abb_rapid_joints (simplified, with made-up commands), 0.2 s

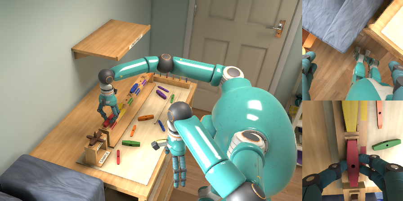R joints 110 34 -84 50 -76 88 52, 623 -92 145, -2 4 -100, -97 23 3, 17, tips 0 -17 145, 12 17 146, -12 17 146. L joints 116 104 -66 131 -56 101 -13, 301 300 292, 0 0 -100, 34 -94 0, 126, tips 0 75 145, 12 -74 147, -12 -74 147. Torso joints 450. Base. Camera 334 991 1063, 6 -81 -59, -99 -11 4
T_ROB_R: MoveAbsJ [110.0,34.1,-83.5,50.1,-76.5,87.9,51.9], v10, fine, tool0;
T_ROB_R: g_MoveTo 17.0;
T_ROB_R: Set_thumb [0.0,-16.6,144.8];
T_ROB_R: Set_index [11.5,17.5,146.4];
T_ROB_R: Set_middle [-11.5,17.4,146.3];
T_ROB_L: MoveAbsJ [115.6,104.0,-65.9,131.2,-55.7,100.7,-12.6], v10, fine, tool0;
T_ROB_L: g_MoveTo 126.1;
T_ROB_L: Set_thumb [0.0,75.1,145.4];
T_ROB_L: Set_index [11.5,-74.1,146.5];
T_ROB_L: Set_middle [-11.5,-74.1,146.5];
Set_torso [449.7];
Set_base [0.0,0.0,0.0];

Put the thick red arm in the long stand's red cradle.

T_ROB_R: MoveAbsJ [110.3,32.7,-84.2,48.4,-76.9,88.8,51.8], v40, fine, tool0;
T_ROB_R: g_MoveTo 2.0;
T_ROB_R: Set_thumb [0.0,-5.1,140.3];
T_ROB_R: Set_index [11.5,7.9,143.4];
T_ROB_R: Set_middle [-11.5,8.7,143.9];
T_ROB_L: MoveAbsJ [115.6,103.9,-65.9,131.2,-55.7,100.7,-12.5], v10, fine, tool0;
Set_base [-0.1,-0.1,0.0];
